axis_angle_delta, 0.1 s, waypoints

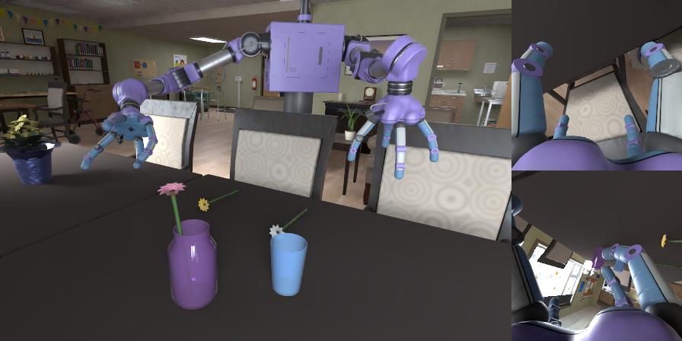R 657 -650 940, 73 18 -66, -2 97 25, 149, tips 0 -141 158, 27 0 179, 0 28 179, -140 0 160. L 747 101 967, -12 12 -99, -34 -94 -8, 195, tips 0 110 179, 110 0 179, 0 -110 179, -110 0 179. Camera 1517 -376 1177, -95 10 -31, 10 99 2

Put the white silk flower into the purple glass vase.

right position: 3.7 -0.3 -1.5; rotation: -0.21 -0.98 -0.05 10.2; gripper: 14.9; thumb: 0.0 -0.1 0.0; index: 0.0 0.0 0.0; middle: 0.0 0.0 0.0; ring: 0.0 0.0 0.0
left position: 0.0 0.0 0.0
